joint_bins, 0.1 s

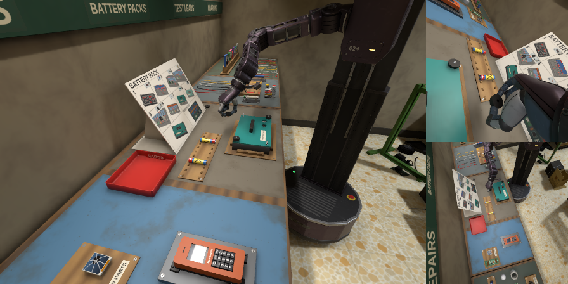R joints 59 60 -78 90 40 -56 67, 552 -334 887, 0 0 -100, 94 -35 0, 10, tips 15 23 90, 15 54 92, 5 37 53, -9 36 47, -18 35 42. Torso joints 715. Base. Camera 1176 150 1266, -62 -57 -54, -67 74 -1

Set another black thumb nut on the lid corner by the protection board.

128 128 128 128 128 128 128 0 128 128 128 128 128 128 128 128 128 128 128 128 128 128 128 128 128 128 128
